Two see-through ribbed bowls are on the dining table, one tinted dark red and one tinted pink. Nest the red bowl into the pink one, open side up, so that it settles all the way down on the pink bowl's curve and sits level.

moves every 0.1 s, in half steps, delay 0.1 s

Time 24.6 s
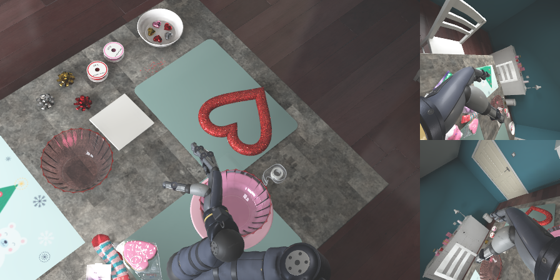C562 R511826397418515555555497584096t515488623i521606624m504606625r487607622l472604602e516898355 L452834282490502599590458510096t515512623i521394624m504394625r487393622l472396602e508897221

hold
R500496500 L500496500
R500488500e500488500 L500488500e500488500
R500476500e502476501 L502476501e500476500
R502464501e502466501 L502464501e502464501
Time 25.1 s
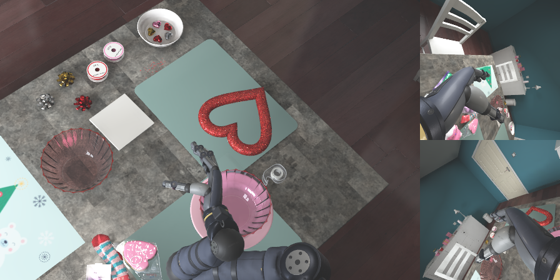C562 R511824397418515555555497584096t515488623i521606624m504606625r487607622l472604602e516897355 L452832282490502599590458510096t515512623i521394624m504394625r487393622l472396602e508895222

R503454499e498456499 L502454501e500456500
R500446500e494444499 L500446500e496448500
R500448500e494446499 L500448500e496450500
R500454500e497454501 L500454500e497456501
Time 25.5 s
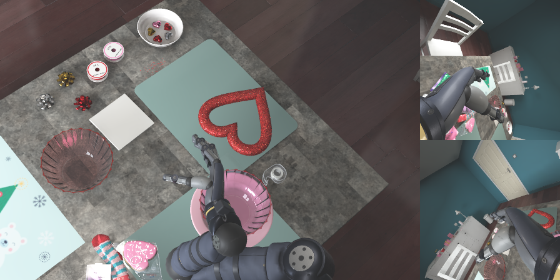C562 R511814397418515555555497584096t515488623i521606624m504606625r487607622l472604602e515887355 L452822282490502599590458510096t515512623i521394624m504394625r487393622l472396602e508886222

R500458500e500458500 L500458500e500458500
R500462500e502462501 L500460500e502460501
R502460501e502462501 L500460500e500460500
R502458501e500458500 L500458500e500460500
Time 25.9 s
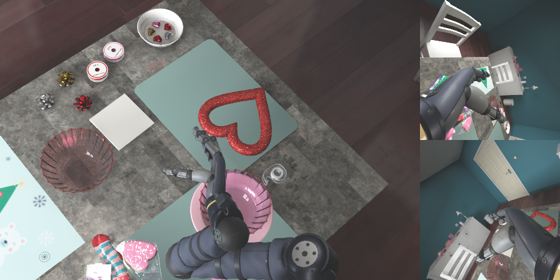C562 R511805397418515555555497584096t515488623i521606624m504606625r487607622l472604602e515877355 L452813282490502599590458510096t515512623i521394624m504394625r487393622l472396602e507877222

R500460500e501460498 L500460500e501460498
R501460498e501462498 L501460498e501460498
R501460498e502460501 L501460498e502460501
R500456500e500456500 L502456501e500458500
